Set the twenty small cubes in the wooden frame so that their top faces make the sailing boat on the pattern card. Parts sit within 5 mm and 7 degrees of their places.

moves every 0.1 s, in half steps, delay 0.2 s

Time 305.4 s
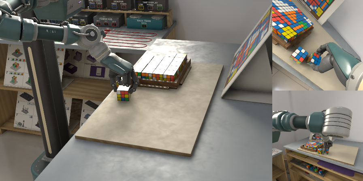C527 R479649548500600499598500481039t515519625i523573626m507573626r490540566l479539559e380577527

R501472502t501512498i500494499m500494498r500500497l501501497
R501450502m500493498r500500497
R499432503l500500498
R502430506500496500500i499494499r500500497l500500498
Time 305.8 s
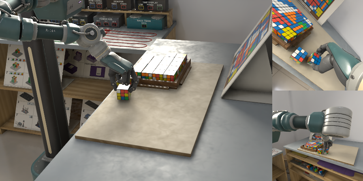C527 R479647548500600500598500481038t515520624i524573625m506573625r490540562l479539556e379577527

R504440511500488500500
R511462524500474500500r500501497l500501498
R518482540500456500500
R523496555501438502500
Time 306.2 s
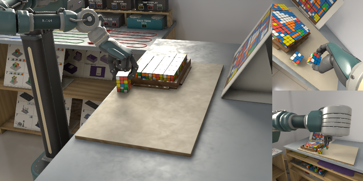C527 R479635549500600499599500485038t515520624i523573625m506573625r490540559l479540553e377575527

R528500567501424502500t500511498r500501499l500501499
R531500570502418499500
R532498573502416499500
R532500571502416499500m500494499r499501499e586494489
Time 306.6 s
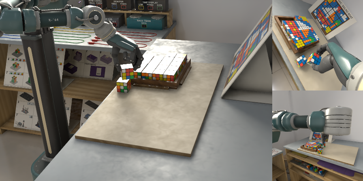C527 R483633559499600499597501524038t515520624i523573625m506573625r490541557l478541552e384576526

R532500573500414500500
R532498571500416500500
R530500574500416500500
R530500572502416499500
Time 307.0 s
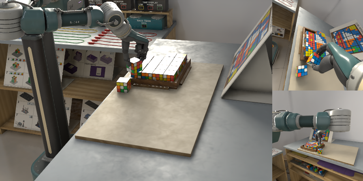C527 R490633573500600500568500574038t515520624i523573625m506573626r490542556l478541551e401576524

R530498572502414499500e620512527
R530498574500416500500e624510538
R532500573500416500500e623506547
R530502574500416500500
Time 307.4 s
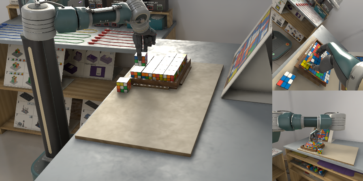C527 R496633587500600500515500599038t515520624i523573625m506573626r490542556l478541551e424579527

R532500571500416500500
R530498572500416500500
R530504572500418500500e607500590
R528508568500422500500
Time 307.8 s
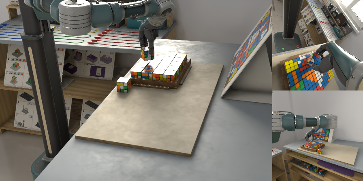C527 R503633601500600500457500590038t515520624i523573625m506573626r490542556l478541551e449580538

R525506561500428500500
R519506550500440500500
R515502539499456498500
R510502526497472499500
